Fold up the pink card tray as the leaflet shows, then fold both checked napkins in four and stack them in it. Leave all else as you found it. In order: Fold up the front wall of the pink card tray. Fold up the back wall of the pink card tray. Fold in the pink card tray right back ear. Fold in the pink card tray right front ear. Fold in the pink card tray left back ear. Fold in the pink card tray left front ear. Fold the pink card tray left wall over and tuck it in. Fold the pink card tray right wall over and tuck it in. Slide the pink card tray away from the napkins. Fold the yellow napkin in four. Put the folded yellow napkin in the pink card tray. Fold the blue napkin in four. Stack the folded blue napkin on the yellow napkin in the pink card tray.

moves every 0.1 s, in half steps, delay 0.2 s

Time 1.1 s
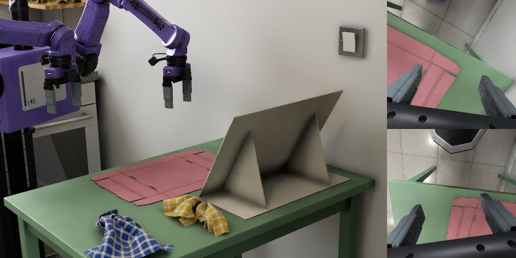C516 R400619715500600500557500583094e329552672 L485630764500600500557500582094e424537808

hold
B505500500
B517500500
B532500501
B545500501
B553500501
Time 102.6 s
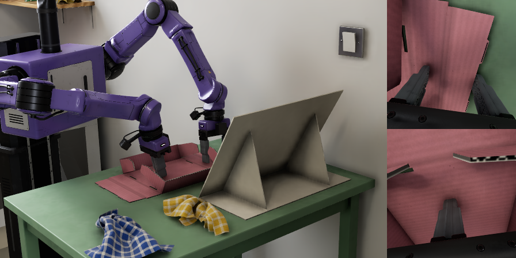C516 R472670700516598512439500579000e397593648 L514670733504598483583506555072e474555785

L498502494496500501500
hold
L498504494
hold
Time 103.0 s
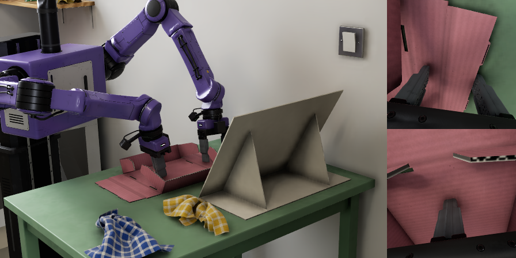C516 R472670700516598512439500579000e397593648 L514670733506598479583506555072e474554787

hold
L499504492499496503500
L499502492499492504500
L499500490498488507500
L499500490497490509500
L499498492495494510500
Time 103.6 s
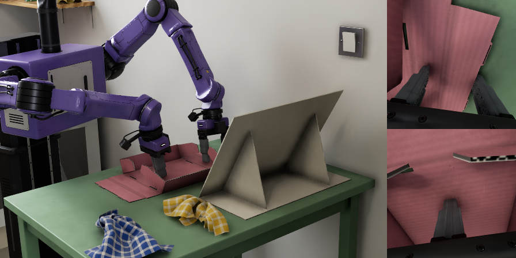C516 R472670700516598512439500579000e397593648 L515669733506598479580507559072e474554786

L497494492493498511500
L497488492492500509500
L495482491494500508500
L495480491
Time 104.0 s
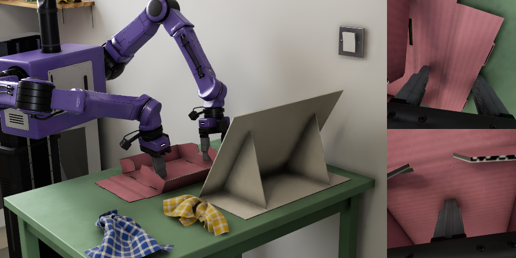C516 R472670700516598512439500579000e397593648 L515668732502597476578513561072e475555789

L492480490
L490480489501500502500
L489482487
L492490488500500500500
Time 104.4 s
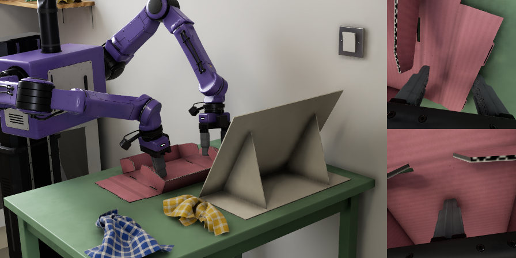C516 R472670700516598512439500579000e397593648 L514664732501597475578514561072e474553791

L495496491
hold
hold
hold
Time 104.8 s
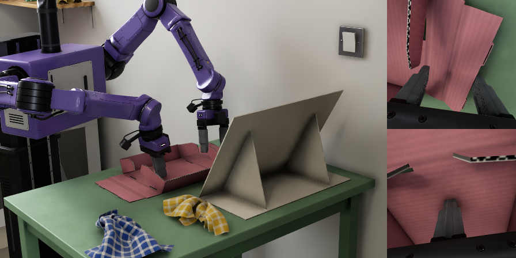C516 R472670700516598512439500579000e397593648 L513662731502597476578513561072e472551790

L495498491501500502500
L492492488502500499500
L487488485503500497500
L484486482505500496500
L483486480506500494500
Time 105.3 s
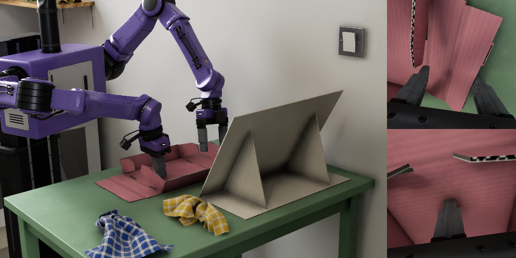C516 R472670700516598512439500579000e397593648 L512660731504597477579511561072e470550789

L481488481506500494500
L481488481505500496500
L484490482503500497500
L489494487
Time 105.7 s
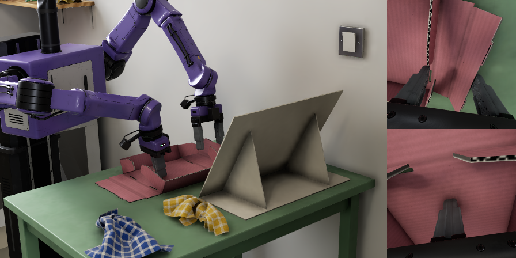C516 R472670700516598512439500579000e397593648 L509657728509598481579504561071e464546785

L495500491
hold
hold
L492498488
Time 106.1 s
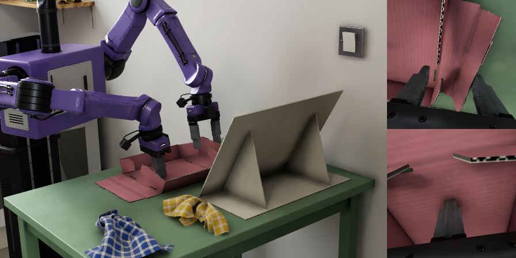C516 R472670700516598512439500579000e397593648 L507655727510598482579503561071e462545783

L483490480
L475486475499500504500
L475486475497500505500
L475490475496500506500
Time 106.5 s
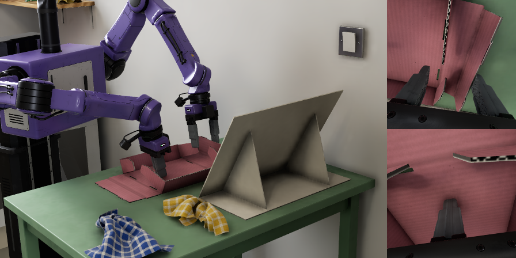C516 R472670700516598512439500579000e397593648 L505654725510598482579503561071e460544783

L475492475496500506500
L474494473494500508500
L474494473493500511500
L474498473492500513500
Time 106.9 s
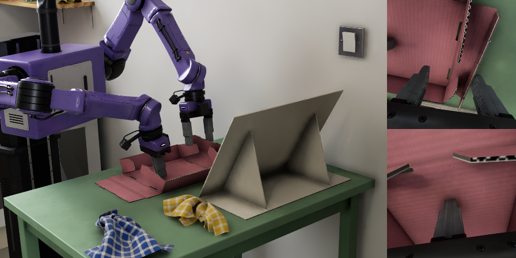C516 R472670700516598512439500579000e397593648 L500651721507598480579506561071e458543783

L474500473490500514500
L475504475489500516500
L477506476488500515500
L485508482491500511500
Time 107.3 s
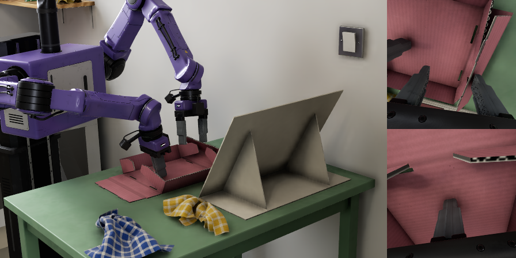C516 R472670700516598512439500579000e397593648 L495650718501597475578515561070e460544785

hold
hold
L503506495
hold
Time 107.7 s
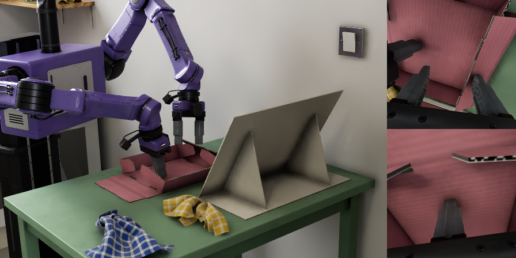C516 R472670700516598512439500579000e397593648 L493650716497596472577520561070e462544786

L503506495
L503510495500502506500
L500514494501504508500
L500518494504504511500
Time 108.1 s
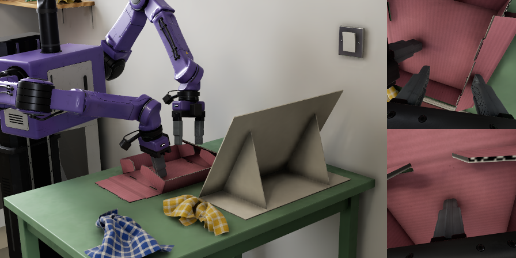C516 R472670700516598512439500579000e397593648 L492651716495596472577521560070e463545786

L499518492504504513500
L499520492507504515500
L500518494507504515500
L500516494507504515500
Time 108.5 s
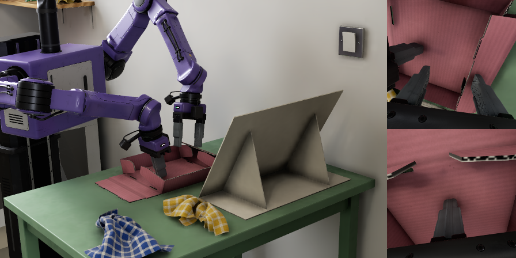C516 R472670700516598512439500579000e397593648 L492652715489596475577524559070e466547785

L500514494507504515500
L497512492506504513500
L497510492508504510500
hold
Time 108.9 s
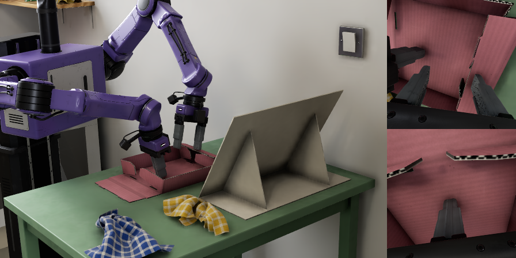C516 R472670700516598512439500579000e397593648 L491654715481596481576527559070e469551783

L500508494
hold
hold
hold
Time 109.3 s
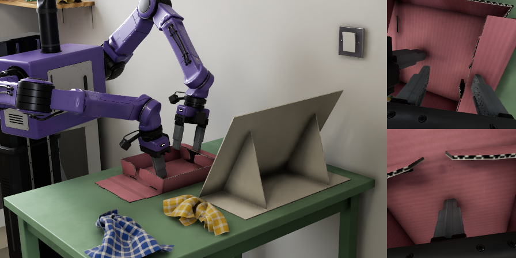C516 R472670700516598512439500579000e397593648 L491654714479596483576527559070e469552782

L506508498499500503497
L509510501499500503486
L514510504
L515512506499500503488
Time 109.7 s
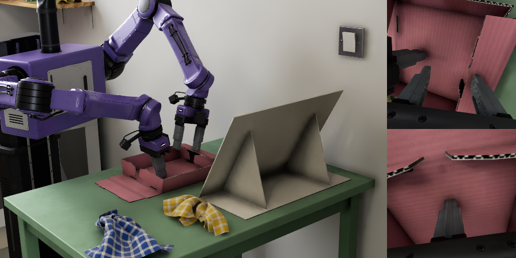C516 R472670700516598512439500579000e397593648 L491654715479596483576527559056e469552782

L516512505
L516512505501500502489
L517512507
L517510507501500502488
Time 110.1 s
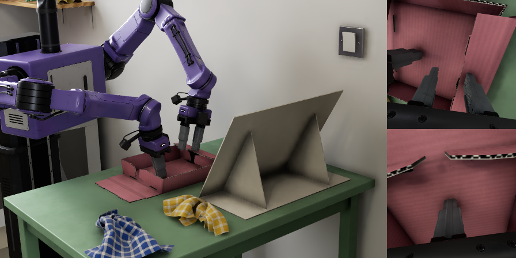C516 R472670700516598512439500579000e397593648 L493655716478596483576527558033e470553783

L517512507
L517512507499500503489
L517512507
L516512505
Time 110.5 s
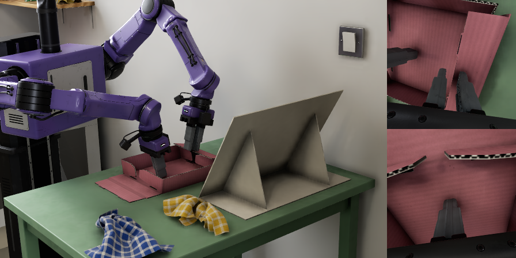C516 R472670700516598512439500579000e397593648 L495656718478596483576528558008e472553784

L511510503500500500500
hold
L506508498
L506508498500500500492
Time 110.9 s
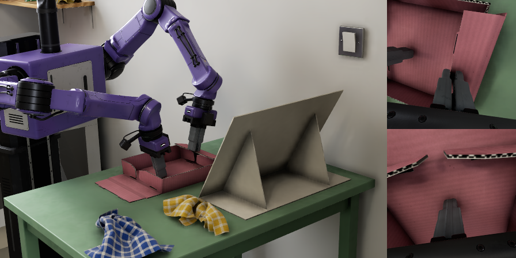C516 R472670700516598512439500579000e397593648 L496656719478596483576528558008e472554784

hold
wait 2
L505506496501500502500
hold
hold
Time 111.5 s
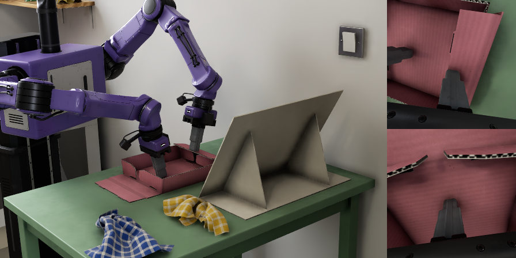C516 R472670700516598512439500579000e397593648 L497656719478596483576528558000e472554784

hold
L503508497507500489500
L503508497516500478500
L503510497522500472500
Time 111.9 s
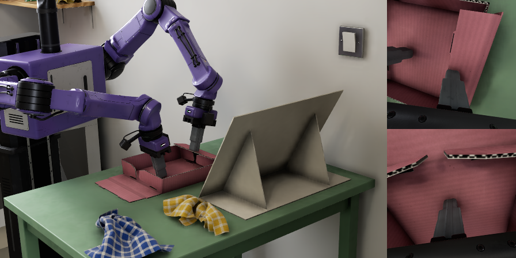C516 R472670700516598512439500579000e397593648 L497656719478596483576527559000e472553784

L505508496524500471500
L505508496522500472500
L506506498519500475510
L511504501514500485507
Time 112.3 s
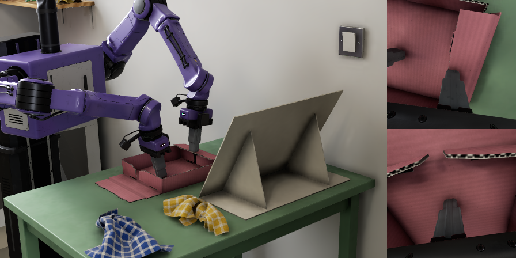C516 R472670700516598512439500579000e397593648 L496657719497600497579504561000e461550774

L514504504506500494508
L517504507
L517506507500500500512
L517504507
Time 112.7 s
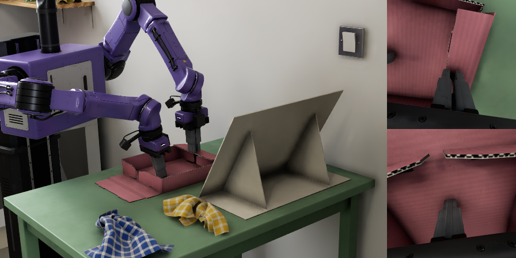C516 R472670700516598512439500579000e397593648 L497657720504600503579495561018e457550770

L517504507500500500512
L517504507
L517506507500500500512
L517506507
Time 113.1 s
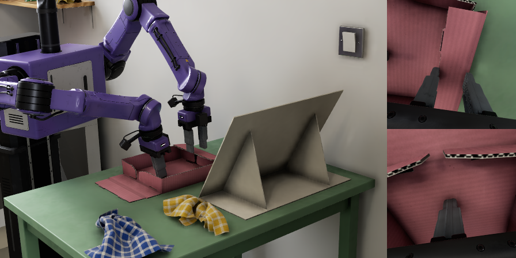C516 R472670700516598512439500579000e397593648 L499656721504600503579495561042e458549771

L516504505500500500506
hold
hold
hold
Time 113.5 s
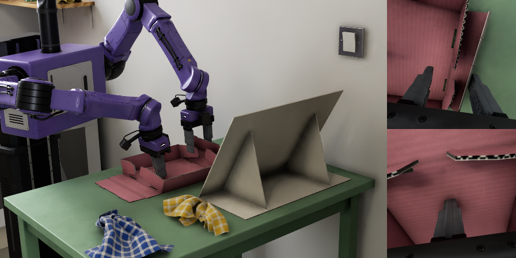C516 R472670700516598512439500579000e397593648 L502656723504600503579495561060e459550772

hold
R504518499499500503510 L504500499501500502500
R503506497496500508532 L506492498499500503500
R501476497489500516500 L509476501497500505500
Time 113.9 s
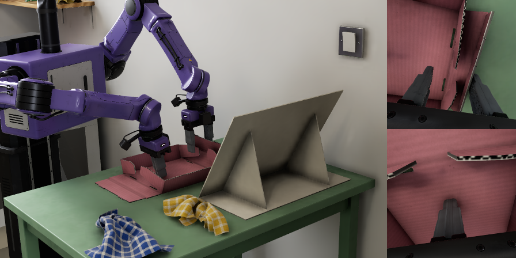C516 R472670700516598512439500579000e397593648 L502656723504600503579495561060e459550772

R497442499484500522536e528454533 L513462508496500508500
R492414494484498520500e518442530 L523462520496500508500
R479410488487498517526e499442517 L536470532
R466424475e478452497 L549484539
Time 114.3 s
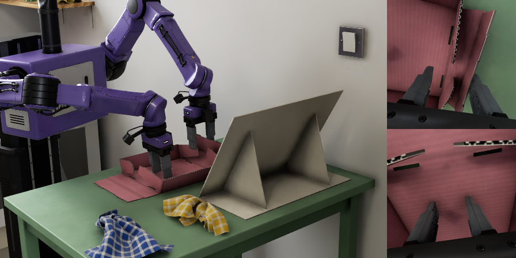C516 R472664699506600505439500579067e401586653 L504652723501600501579498561060e460548777

R454444465e456466477 L556496542
R440468453e439480461 L556500542500500500500
R432486449e430494456 L551500540
R444496458 L537500528
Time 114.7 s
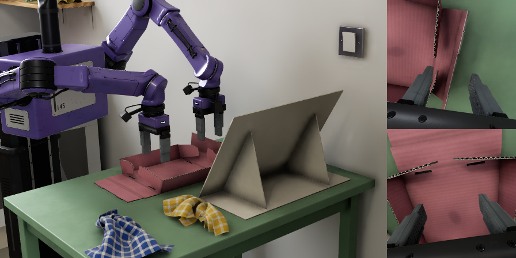C516 R466652695501600501439500579088e394579650 L512649730499600500579500561060e465548782

R461500473 L522500516
R480500485
hold
L501500502
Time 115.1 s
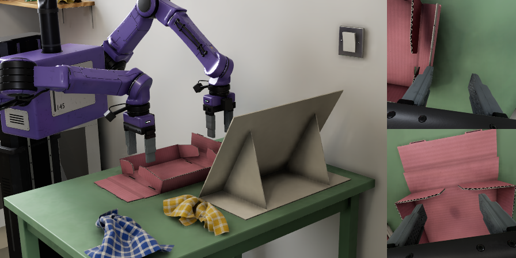C516 R457651688501600501439500579088e386579645 L518649735500600500579500561060e467549784

hold
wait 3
L498500501
R496498501 L496498501
L494496502
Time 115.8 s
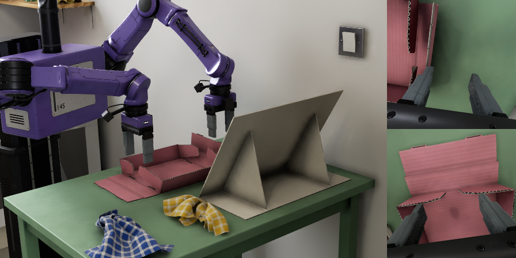C516 R457650687500600501439500579088e386579645 L518649735500600500579500561060e467549784

R496498501 L496498501
hold
hold
hold
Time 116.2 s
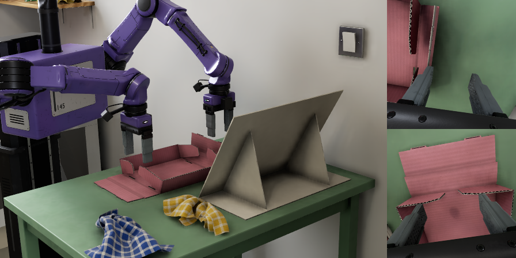C516 R456650688500600501439500579088e385579645 L518649735500600500579500561060e467548784

R496508499498500501500
R492518496498502501497
R492524496
R497522497500500500494
R499520498500500500500
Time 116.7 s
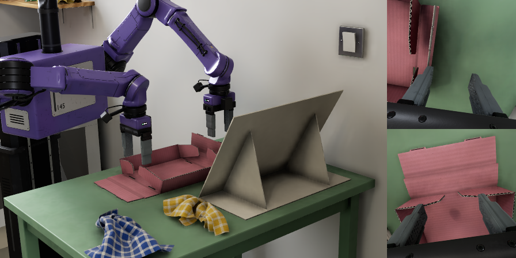C516 R455653687500600500439500580085e385580644 L518649735500600500579500561060e467549784

R500516500500500500492
R500516500
R500516500500500500492
R500518500
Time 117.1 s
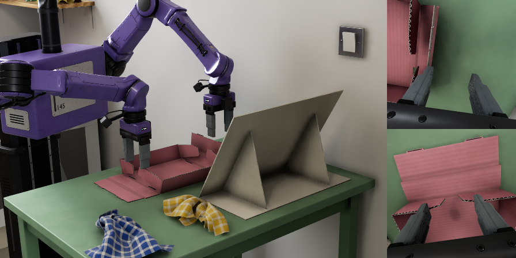C516 R455656687500600500439500579073e386581644 L518649735500600500579500561060e467549784

R500520500500500500494
R500524500
R500522500501500502496
R500522500e503516497
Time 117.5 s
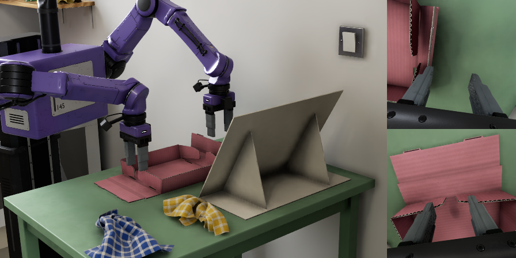C516 R455657687500600500439501579054e386581644 L518648735500600500579500561060e467548784

R500518500 L502500499
R500516500500500500500
hold
R501514502500500500503
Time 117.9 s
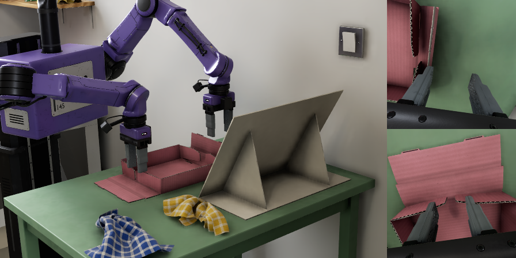C516 R455659687500600500439500579046e387583644 L518648735500600500579500561060e467549784

hold
hold
R501514502 L502502499498500501500
R501514502503500501496 L504504501499500503500
R501516502 L506512504496500506500
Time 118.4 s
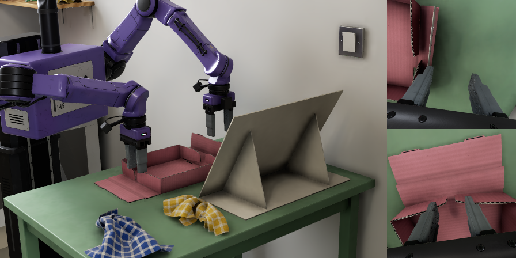C516 R455659687500600499439501579045e387583644 L518648735500600500579500561060e467549784

L506518506494500508500
R500510500500500500500 L504524505493500511500
L503526501492500509500
L501522497
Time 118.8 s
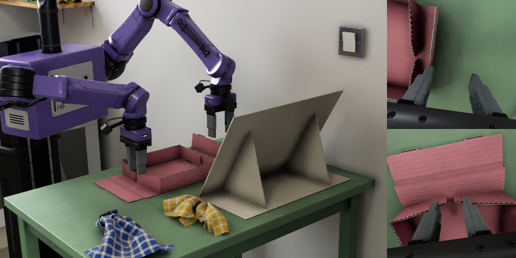C516 R455660687500600500439500579038e387583644 L518650736496600497579504561060e470550786

R500510500 L501514497497500503500
hold
hold
hold
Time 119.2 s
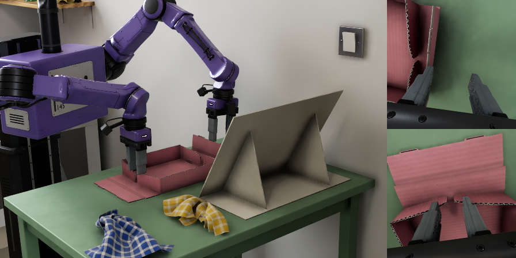C516 R455661687500600499439500579037e387583644 L518653736493600494579509560060e472552788

L494500494
L485496488
L477494480
L473494477
